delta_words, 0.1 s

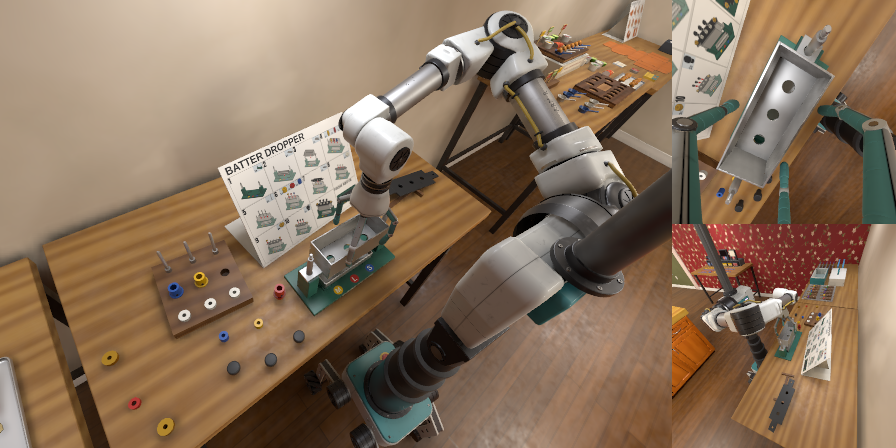R 136 610 433, 2 100 -1, 63 -2 -77, 127, tips 0 -82 199, 56 32 200, -55 32 199. Base. Camera 1627, 11 78 62, 99 -13 0

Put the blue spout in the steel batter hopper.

R right 0 open 9t500501500i505504500m493504500 B500500500
